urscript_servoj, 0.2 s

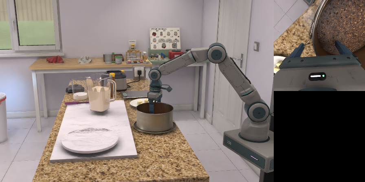R joints 31 32 -6 86 3 62 9, 516 -320 59, 0 0 -100, 72 70 -1, 110. Torso joints 478. Base. Camera 1265 1238 669, -36 -89 -27, -93 38 -1
servoj([0.5354, 0.5511, -0.1049, 1.5093, 0.0545, 1.0855, 0.1492])
rq_move(0)
set_torso([0.478])
set_base([0.000, 0.000, 0.0000])

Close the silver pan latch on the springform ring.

servoj([0.5308, 0.5614, -0.0703, 1.4899, 0.0336, 1.0921, 0.0487])
rq_move(1)
set_base([0.000, 0.000, 0.0005])
